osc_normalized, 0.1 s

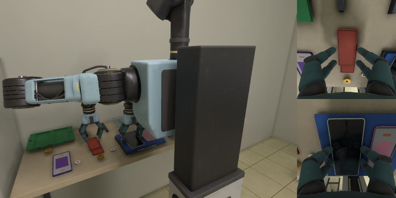R 331 86 839, 0 0 -100, 5 -100 0, 63, tips 19 -39 131, 19 40 131, -19 40 131, -19 -40 131. L 412 275 850, 0 0 -100, 7 -100 0, 50, tips 19 33 131, 19 -33 131, -19 -33 131, -19 33 131. Base. Camera -414 345 1267, 87 -42 -27, -44 -90 -1

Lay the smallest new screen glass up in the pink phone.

[0.003, 0.001, 0.009, 0.000, 0.000, 0.000, 0.02, 0.000, 0.022, -0.003, 0.000, -0.027, -0.003, 0.000, -0.027, -0.003, 0.000, 0.026, -0.003, 0.000, 0.000, 0.000, 0.000, 0.000, 0.000, 0.11, 0.000, 0.000, 0.000, 0.000, 0.000, 0.000, 0.000, 0.000, 0.000, 0.000, 0.000, 0.000, 0.000, 0.000, 0.000]
